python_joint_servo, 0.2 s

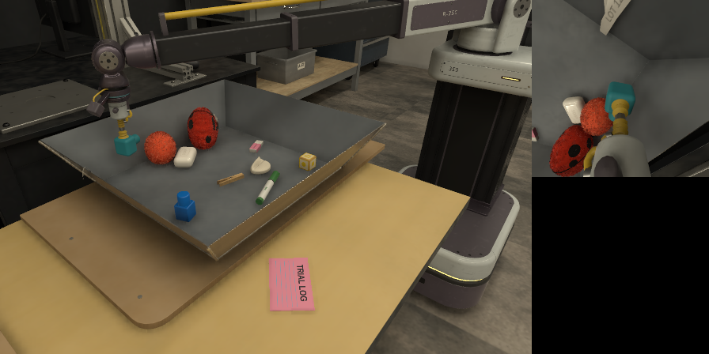R joints 32 87 277 298 0 -85 103, 952 -556 114, 3 -1 -100, 71 -71 3, 0. Torso joints 480. Camera 1387 268 519, -65 -55 -52, -64 77 -1
arm.servo_j([0.553, 1.511, 0.277, 0.298, 0.001, -1.481, 1.806])
arm.gripper.move(0.000)
torso.move(0.480)

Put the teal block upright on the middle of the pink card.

arm.servo_j([0.545, 1.562, 0.261, 0.282, -0.003, -1.394, 1.840])
